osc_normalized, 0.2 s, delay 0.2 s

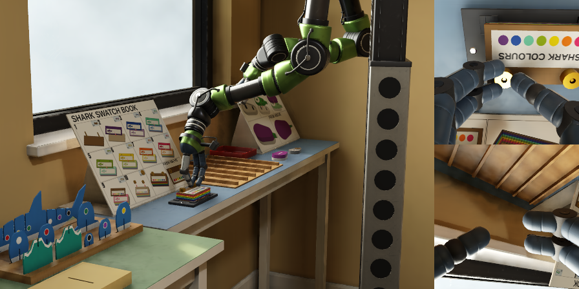R 382 -132 1002, 50 16 -85, -39 92 -7, 27, tips 0 -22 129, 12 21 130, -12 22 130. L 439 259 808, -1 0 -100, 35 94 -1, 6, tips 0 12 145, 12 -10 147, -12 -11 146. Base. Camera -15 2164 1270, 19 -97 -18, -98 -20 0

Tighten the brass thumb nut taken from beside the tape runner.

[0.000, 0.000, 0.000, 0.000, 0.000, 0.000, 0.57, 0.000, 0.000, 0.000, 0.000, 0.000, 0.000, 0.000, 0.000, 0.000, 0.003, -0.002, 0.000, 0.002, 0.010, -0.386, 1.00, 0.000, 0.000, 0.000, 0.000, 0.000, 0.000, 0.000, 0.000, 0.000, 0.000, 0.000, 0.000]
